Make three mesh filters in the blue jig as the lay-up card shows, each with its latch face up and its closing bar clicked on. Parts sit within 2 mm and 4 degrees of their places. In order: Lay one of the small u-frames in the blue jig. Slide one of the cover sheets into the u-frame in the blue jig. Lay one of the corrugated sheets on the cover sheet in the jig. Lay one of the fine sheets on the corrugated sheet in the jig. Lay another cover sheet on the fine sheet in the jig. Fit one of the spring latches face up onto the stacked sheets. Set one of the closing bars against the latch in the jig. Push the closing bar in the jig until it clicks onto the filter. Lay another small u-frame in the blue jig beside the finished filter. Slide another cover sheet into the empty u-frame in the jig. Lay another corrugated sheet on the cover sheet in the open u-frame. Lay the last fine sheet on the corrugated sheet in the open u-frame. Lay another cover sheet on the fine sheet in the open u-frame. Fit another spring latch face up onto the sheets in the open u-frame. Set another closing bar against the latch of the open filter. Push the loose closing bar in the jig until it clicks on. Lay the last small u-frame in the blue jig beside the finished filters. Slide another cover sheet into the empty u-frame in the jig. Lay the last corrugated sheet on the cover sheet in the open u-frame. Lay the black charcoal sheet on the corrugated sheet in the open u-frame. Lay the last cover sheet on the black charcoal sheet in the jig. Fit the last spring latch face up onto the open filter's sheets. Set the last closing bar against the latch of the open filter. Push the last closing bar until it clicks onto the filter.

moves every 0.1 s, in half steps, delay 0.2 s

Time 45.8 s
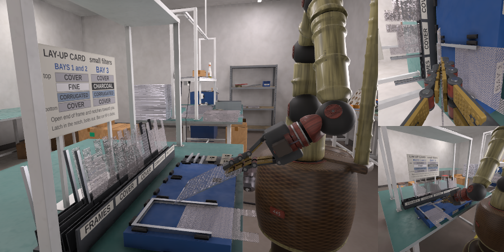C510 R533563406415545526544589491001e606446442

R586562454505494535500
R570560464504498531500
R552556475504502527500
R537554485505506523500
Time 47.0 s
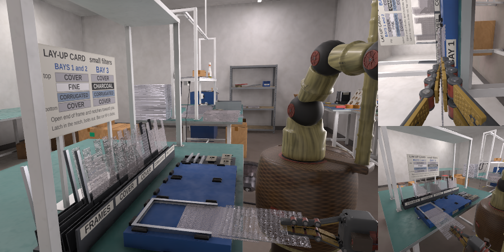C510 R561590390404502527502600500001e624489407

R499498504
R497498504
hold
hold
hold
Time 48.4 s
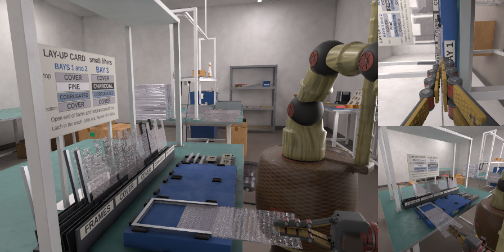C510 R556591391404502528502600500001e620490406

R483498508
R476498515500494500500
R471498520500492502500
R464498523500492502500
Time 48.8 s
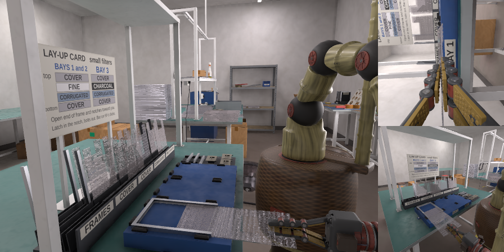C510 R552591392403502526502600500001e618490407

R456500522502494502500
R448500521502496502500
R447500518
R454498513
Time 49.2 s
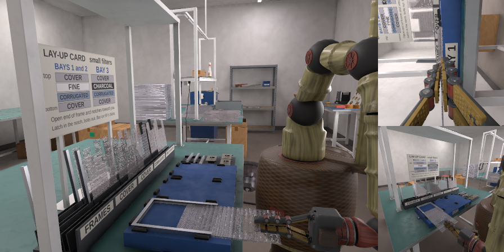C510 R543592396402500521500600501001e612490408

R464498511
R475498508
R483498508
R491496505
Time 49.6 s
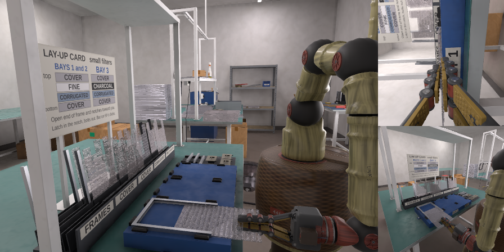C510 R535592398402500521500600500001e605490409

hold
hold
R500498502
hold
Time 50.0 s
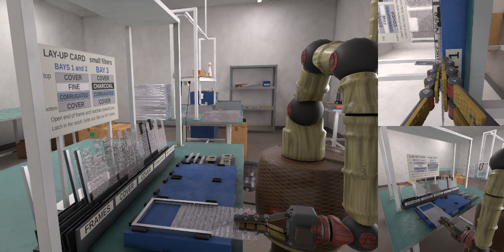C510 R534592399402500521500600500001e604490409

R504494501
R510492501
R510494501
R506496501498500500510
hold
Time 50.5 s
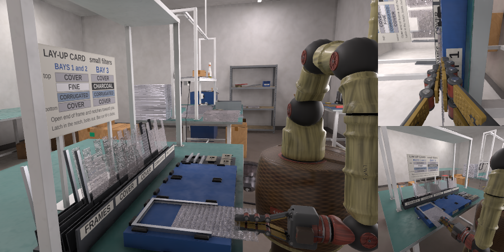C510 R535592399402500521500600501001e605489409

hold
hold
hold
hold
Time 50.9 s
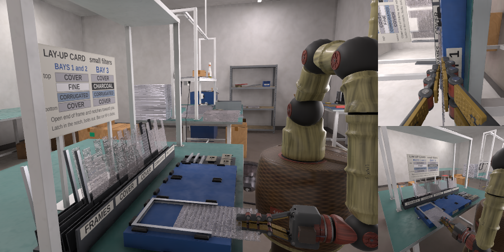C510 R535592398402501521500600500011e605489409

hold
hold
R518496499
R537496495
R560496491
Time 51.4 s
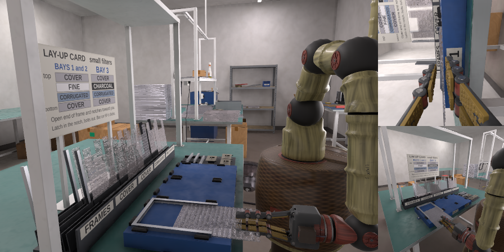C510 R535592398402500521500600500016e606489409

R572492488500500498500
R566462489497500490500
R547428495495500479500
R510400512493502467500
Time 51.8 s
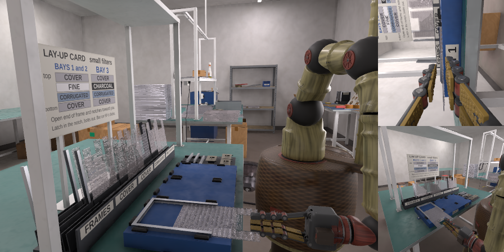C510 R550589395402503520503600500016e617485410

R475392535494504461503
R439408560494506459500
R420434579496506461500
R410450588495506463500
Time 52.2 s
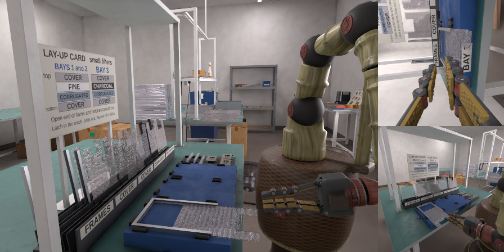C510 R548571399406526521526597495016e612454433

R410452588495506463505
R412452588497508463500
R412452590497508463500
R415454595495506465500
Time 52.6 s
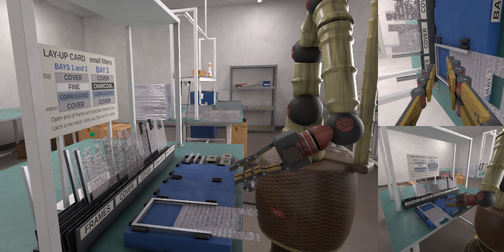C510 R528560420420555523554583490021e603436461

R419454599495504467500
R426456606494504469500
R431460611494502469503
R438464616496502471500
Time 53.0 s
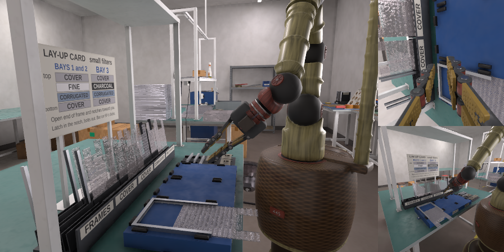C510 R511551440437575523573566484021e604427482

R444466621496502475500
R451472624493502477500
R459474629493500479500
R464476632495500479500
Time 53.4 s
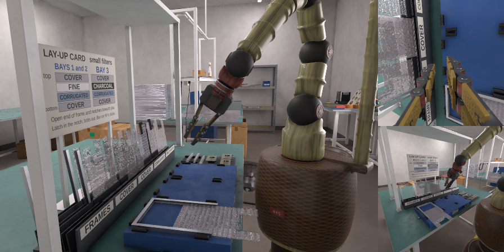C510 R499545465454587518585549481024e607422490

R470478633495500481500
R471480631495500481500
R471478631495498481500
R473480631495498481500
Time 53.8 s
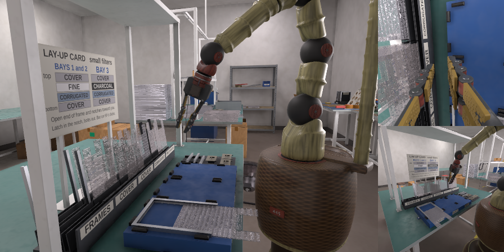C510 R494541489465593513591537479024e605421493

R472480633495500481500
R471484631495500479500
R465488630493500479500
R457494627493500477500
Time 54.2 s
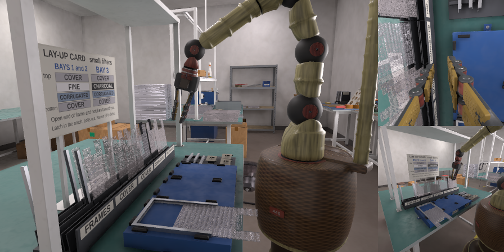C510 R487537519480598506596521479024e593422498

R451498624496500475500
R446504617496500475500
R443508611496500475500
R446512595497500477500
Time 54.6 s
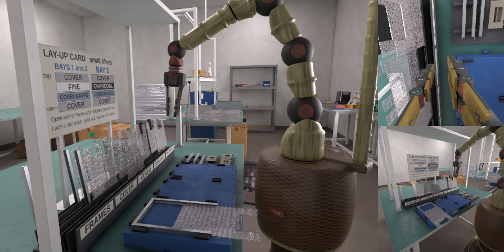C510 R478536543496600501598504479024e570430511

R453514574499500482500
R466510550500500488500
R479504533501500492500
R493500517501500496500
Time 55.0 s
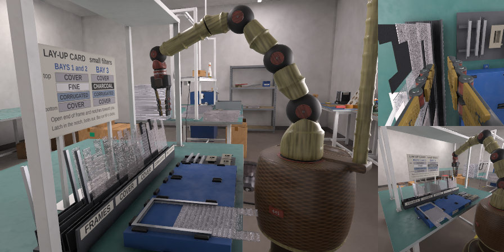C510 R466539562512599497597488479024e552443522

hold
R502498500
hold
hold
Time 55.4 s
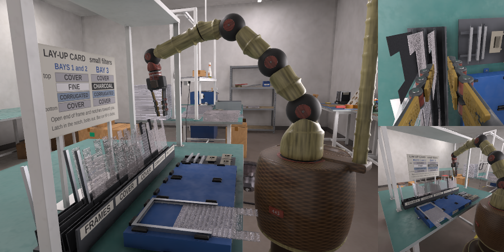C510 R465540565514599497597486479024e549445524

hold
R504496499
hold
hold
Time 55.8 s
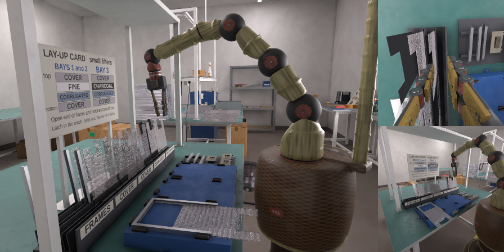C510 R465540565514599497597486479024e549445524

hold
R500512498
R495528495
R491548493
